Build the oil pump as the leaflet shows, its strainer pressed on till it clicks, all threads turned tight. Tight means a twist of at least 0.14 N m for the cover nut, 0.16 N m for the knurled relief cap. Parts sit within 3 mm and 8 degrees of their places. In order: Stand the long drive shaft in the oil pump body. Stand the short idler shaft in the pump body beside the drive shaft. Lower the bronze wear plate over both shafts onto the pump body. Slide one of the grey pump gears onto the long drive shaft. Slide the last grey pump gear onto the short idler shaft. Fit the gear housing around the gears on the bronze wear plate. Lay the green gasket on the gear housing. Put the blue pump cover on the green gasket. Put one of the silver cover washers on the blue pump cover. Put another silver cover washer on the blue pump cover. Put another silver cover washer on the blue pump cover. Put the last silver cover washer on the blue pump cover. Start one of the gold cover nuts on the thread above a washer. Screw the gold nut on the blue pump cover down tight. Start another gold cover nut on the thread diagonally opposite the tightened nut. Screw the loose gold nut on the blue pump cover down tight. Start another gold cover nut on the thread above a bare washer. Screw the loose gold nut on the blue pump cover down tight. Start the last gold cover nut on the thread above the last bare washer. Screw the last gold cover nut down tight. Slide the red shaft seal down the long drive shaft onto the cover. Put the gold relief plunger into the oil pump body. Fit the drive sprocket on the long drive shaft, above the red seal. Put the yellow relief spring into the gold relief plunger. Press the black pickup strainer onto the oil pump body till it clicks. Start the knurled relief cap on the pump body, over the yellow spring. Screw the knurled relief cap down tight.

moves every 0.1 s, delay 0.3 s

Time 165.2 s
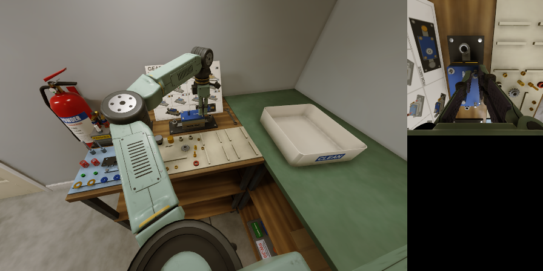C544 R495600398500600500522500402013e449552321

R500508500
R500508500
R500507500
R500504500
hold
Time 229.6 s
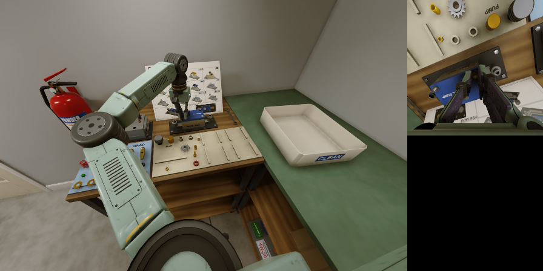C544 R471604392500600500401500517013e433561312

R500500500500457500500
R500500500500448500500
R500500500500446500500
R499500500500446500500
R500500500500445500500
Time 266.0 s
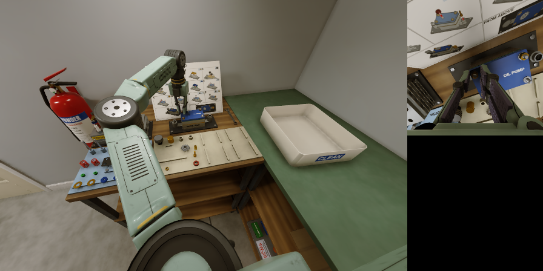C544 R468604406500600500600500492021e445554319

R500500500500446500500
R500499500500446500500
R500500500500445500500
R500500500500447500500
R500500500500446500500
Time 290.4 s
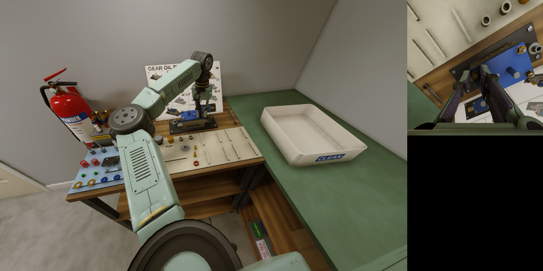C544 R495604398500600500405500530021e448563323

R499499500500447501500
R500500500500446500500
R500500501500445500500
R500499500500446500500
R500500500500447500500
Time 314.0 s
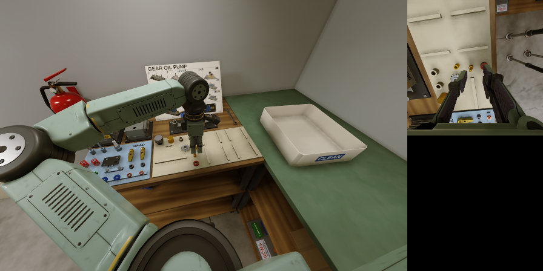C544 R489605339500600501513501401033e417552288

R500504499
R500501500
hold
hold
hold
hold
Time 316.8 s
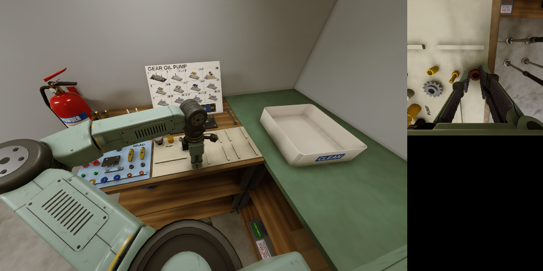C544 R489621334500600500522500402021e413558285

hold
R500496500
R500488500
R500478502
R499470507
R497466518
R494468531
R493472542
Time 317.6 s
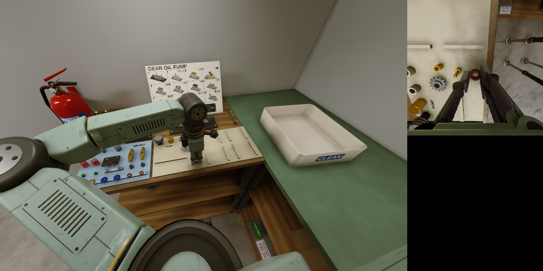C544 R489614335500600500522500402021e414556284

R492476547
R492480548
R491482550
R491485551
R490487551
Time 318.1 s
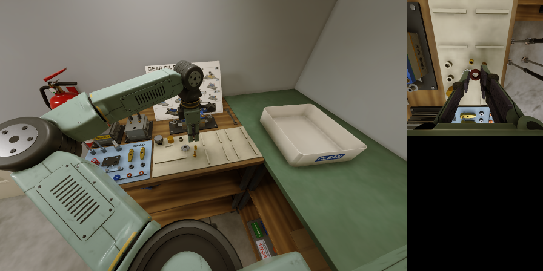C544 R486599354500600499522499402021e420550291

R491489551
R491491553
R491496553
R491502550
R492508539
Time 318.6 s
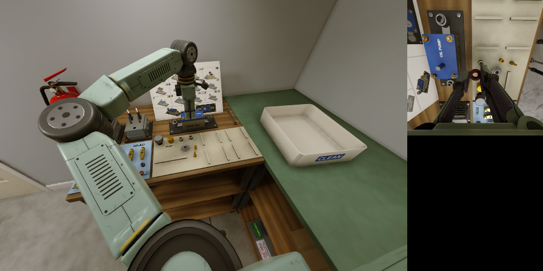C544 R481591378501600499522499402021e431548306

R496513522
R498513509
R499508503
hold
hold
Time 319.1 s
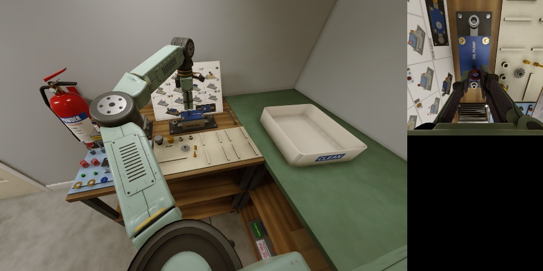C544 R477593400500600499522499402021e445551318

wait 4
R500502500
R500504500
R500506500
R500508500
R500512500
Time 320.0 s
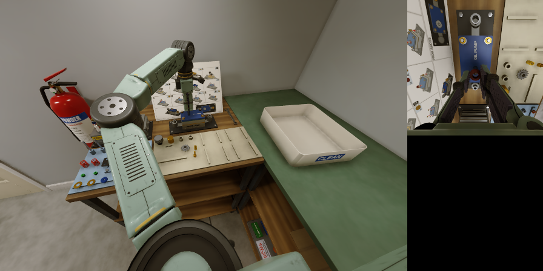C544 R477595401500600500522500402021e445552319

R500515500
R500517500
R499519500
R499520500
R500519500
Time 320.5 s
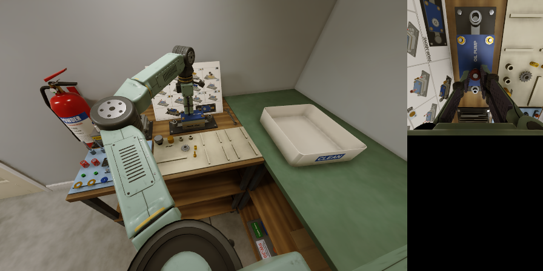C544 R477599401500600500522500402021e444554319

R500515501
R500517501
hold
R500516501
R500513501
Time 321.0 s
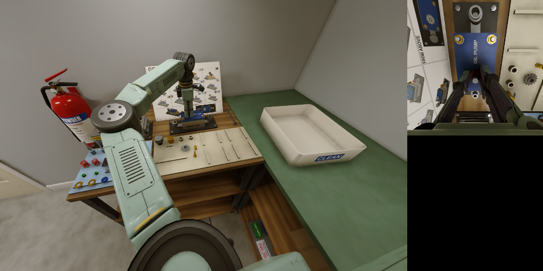C544 R478603400500600501522501403021e443555317

R500508501
R500504501
R500501501
hold
hold
hold
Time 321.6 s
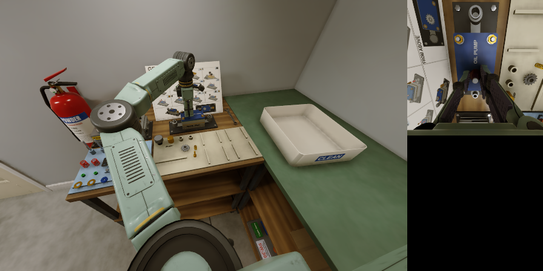C544 R477604401500600500522500402021e442556319

R500501500500500500510
R500500500500500500509
R500500500
hold
R500496500
R500488500
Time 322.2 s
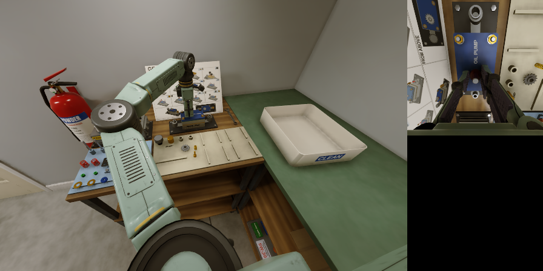C544 R477604401500600500522500402028e443556319

R501478498
R501471495
R503473483
R505482465
R506491452
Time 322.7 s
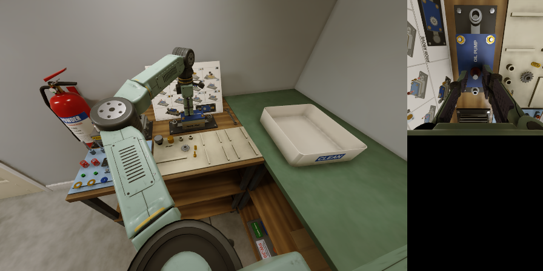C544 R477599401500600500522500402030e443554318

R507498447
R508504445
R508508446
R508511447
R508514447
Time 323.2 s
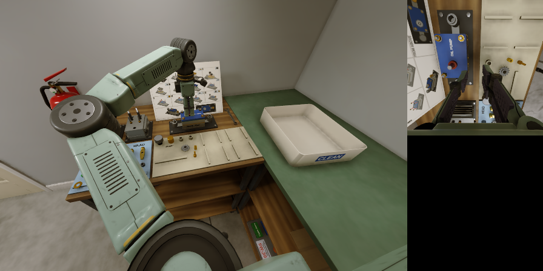C544 R480591382499600501522501402030e433548307

R508519449
R506523453
R505524465
R503521481
R502515492
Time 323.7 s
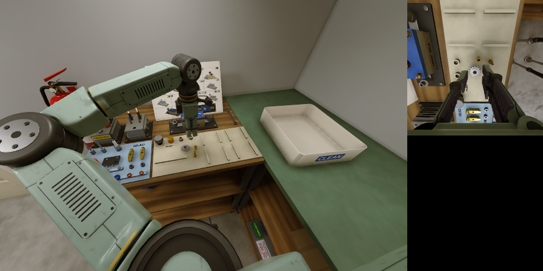C544 R484597354499600501522501402030e420548291

R501508497
R500503499
hold
hold
hold
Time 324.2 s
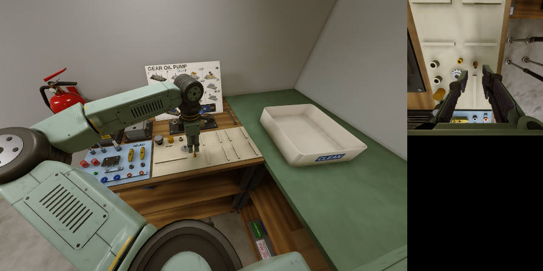C544 R486606344500600500522500402030e416552287

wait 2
R500504500
R500509500
R500517500
R500522500
R500517499
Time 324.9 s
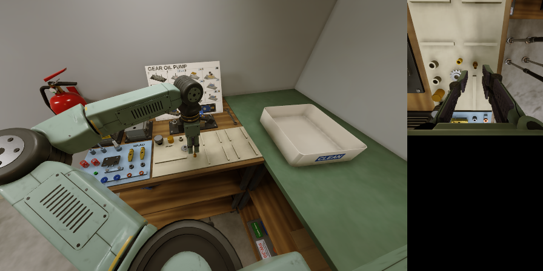C544 R486608344500600500522500402030e416552287

R500510500
hold
R500501500
hold
hold
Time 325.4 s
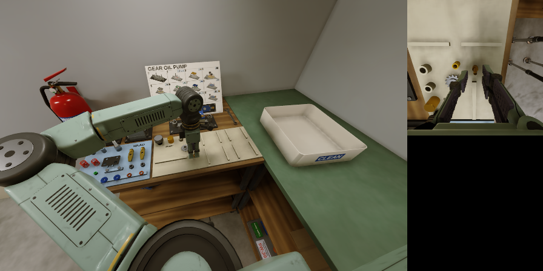C544 R486615344500600500522500402030e415556287

R500500500500500499476
hold
R500500500500500500500
hold
hold
hold
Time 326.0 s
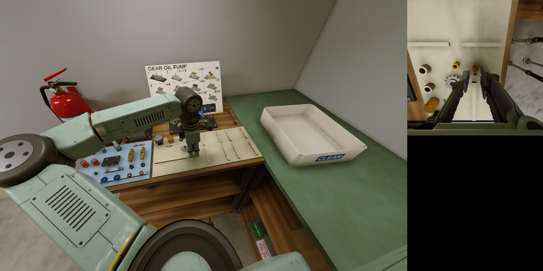C544 R486616344501600500522500402019e415556287

hold
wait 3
R500496501
R500488503
R503480511
R508476524
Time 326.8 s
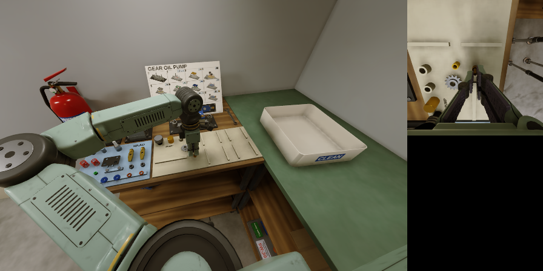C544 R486616344500600500522500402006e415556287

R512476537
R514478545
R514482549
R514485550
R515488550
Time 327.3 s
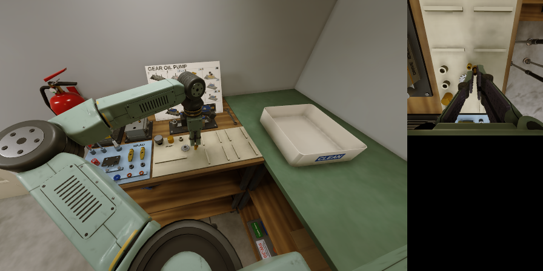C544 R489606353500600500522500402006e420552294

R515491550
R515494551
R515496552
R515501551
R514507548
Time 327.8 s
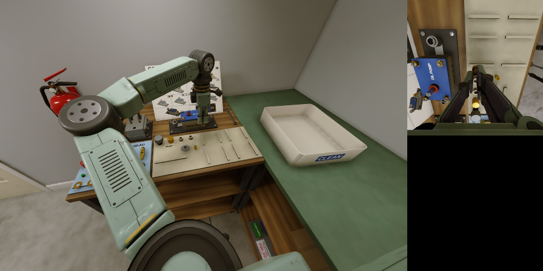C544 R496598380501600499522499402006e438550312

R510512537
R506516522
R501514508
R499507503
R500502501
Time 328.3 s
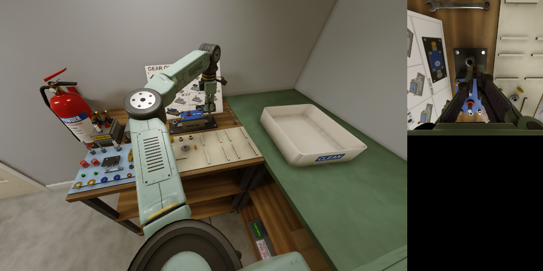C544 R504599405501600499522498402006e461553327

hold
hold
hold
hold
hold
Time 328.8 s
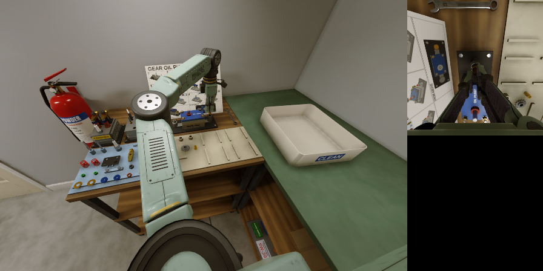C544 R504603407500600500522500402006e462555328

R500502500
R500504500
R500507500
R500508500
R500509500
R500509500
R500509500
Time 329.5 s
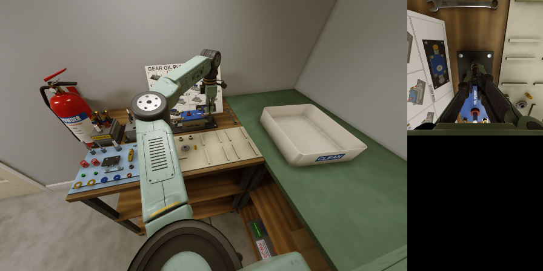C544 R504604407500600500522500402006e461556328

R500508500
R500506500
R500505500
hold
hold
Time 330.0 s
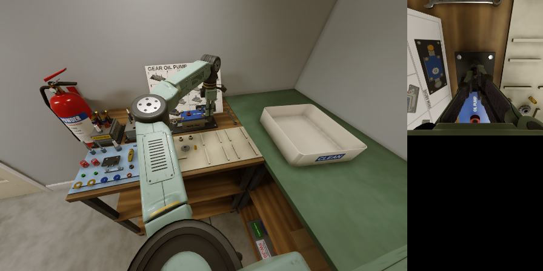C544 R504609407500600500522500402006e461558329

R500501500500500500528
hold
hold
hold
hold
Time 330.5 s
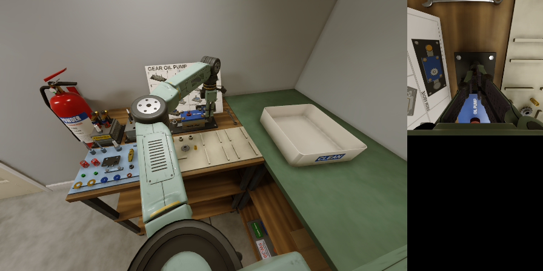C544 R504610407500600500522500402006e460559329

R500500500
hold
hold
R500498500
R500491500
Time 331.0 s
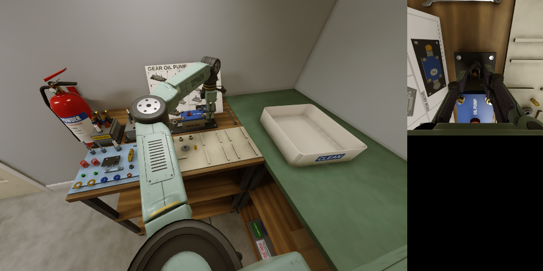C544 R504610407500600500522500402034e460559329

R499483499
R496476494
R492472486
R484477472
R477486460
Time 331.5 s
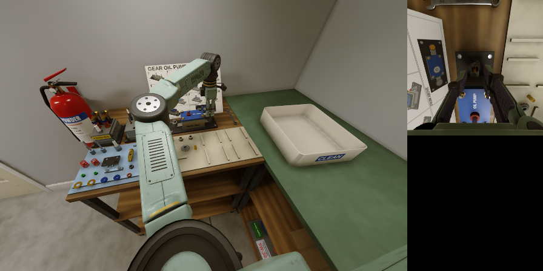C544 R504606407500600500522500402034e461557328

R473493454
R474498453
R474503453
R473506453
R473510454
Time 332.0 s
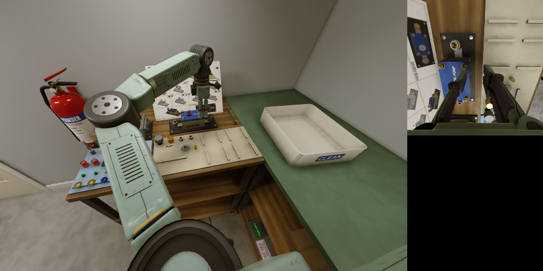C544 R494597388500600501522501402034e444550317

R475515455
R477522458
R481526465
R488524479
R494520490
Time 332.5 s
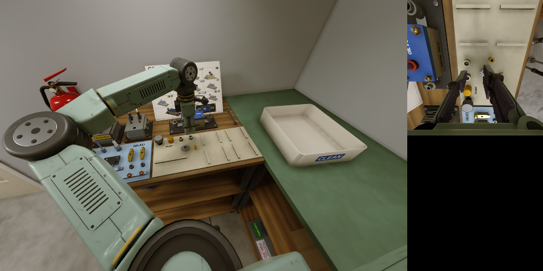C544 R480602363500600501522501402034e423550297

R499511498
R500505500
R500501500
hold
hold
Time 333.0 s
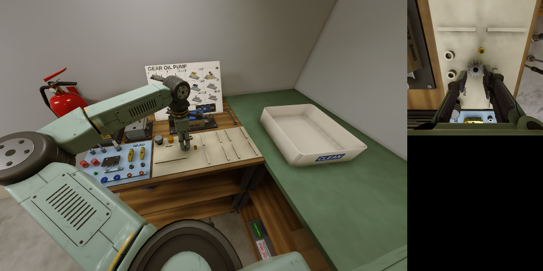C544 R475612355500600500522500402034e415555287

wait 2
R500504500
R500509499
R500513499
R500515500
R500513500
R500508500
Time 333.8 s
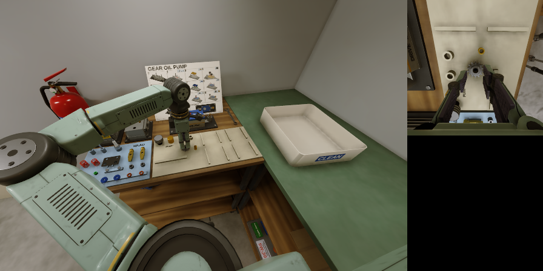C544 R475613355500600500522500402034e415556288

R500503500
hold
hold
R500500500500500500480
hold
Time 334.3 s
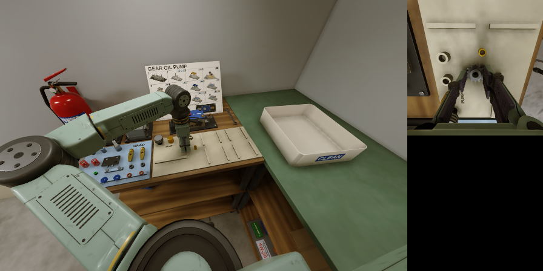C544 R475619355500600500522500402034e415559288

hold
hold
hold
hold
hold
R500500500500500500490
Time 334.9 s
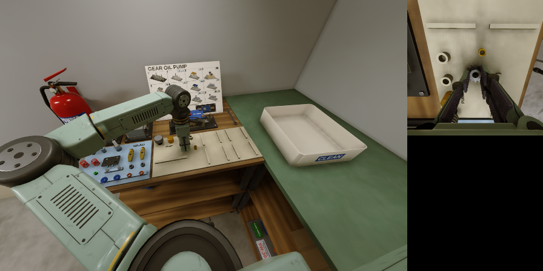C544 R475619355500600500522500402022e415559288

hold
hold
hold
hold
hold
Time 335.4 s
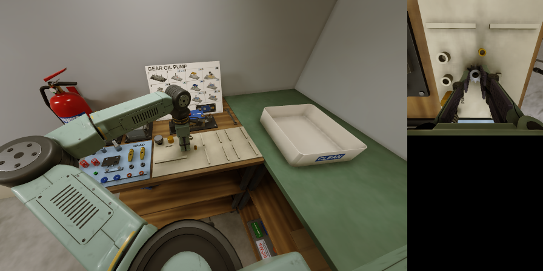C544 R475619355500600500522500402021e415559288

hold
R500496501
R500489502
R500480509
R501473520
R502470530
R502470537
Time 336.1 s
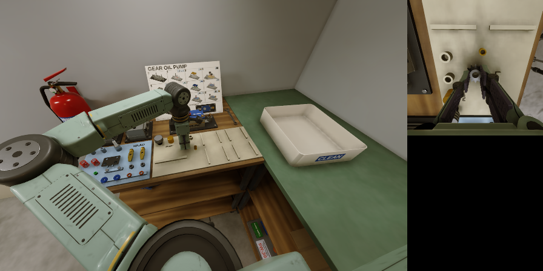C544 R475616356500600500522500402021e415558288

R502470542
R501473543
R501476544
R502478545
R502481545
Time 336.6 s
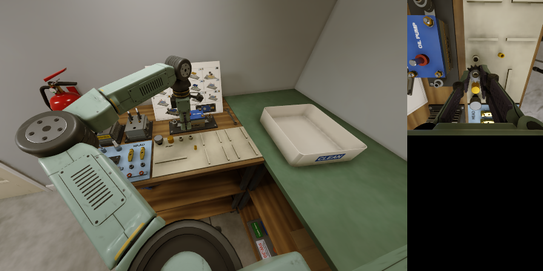C544 R476600374501600499522499402021e424552299

R502488543
R501497533
R500505519
R499508508
R499506503
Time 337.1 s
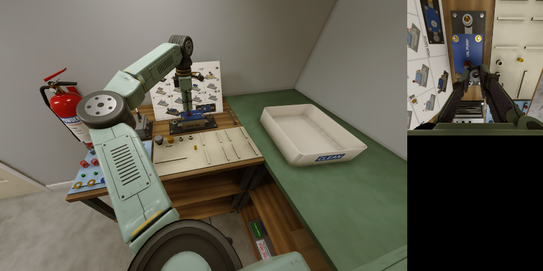C544 R477590396501600499522499402021e442549315

hold
hold
hold
hold
hold
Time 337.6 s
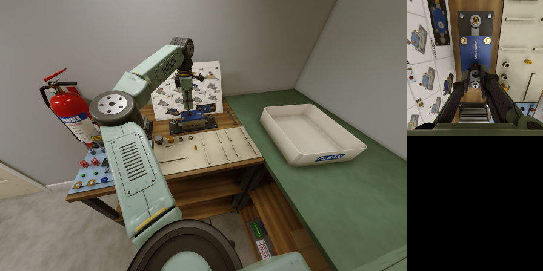C544 R477593401500600500522500402021e445551318

hold
R500502500
R500504500
R500506500
R500507500
R500508500
R500509500
R500509500
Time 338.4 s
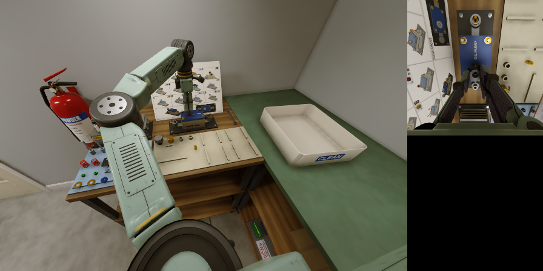C544 R477595401500600500522500402021e445551318

R500508500
R500507500
R500505500
hold
hold
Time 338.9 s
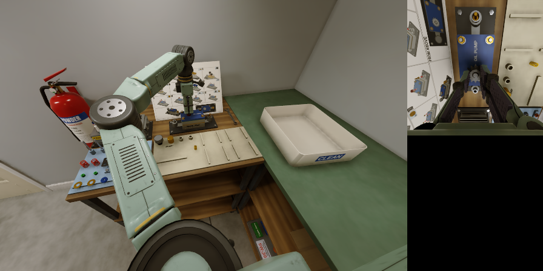C544 R477599401500600500522500402021e444553318

R500501500500501500510
R500501500500501500508
R500500500500500500500
hold
R500499500
R500494499
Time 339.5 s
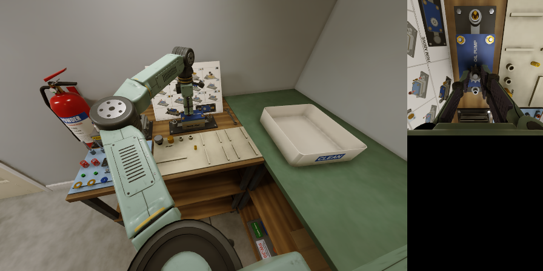C544 R477600401500600500521500402025e443554318

R501487496
R504482484
R506483471
R508490460
R510498453
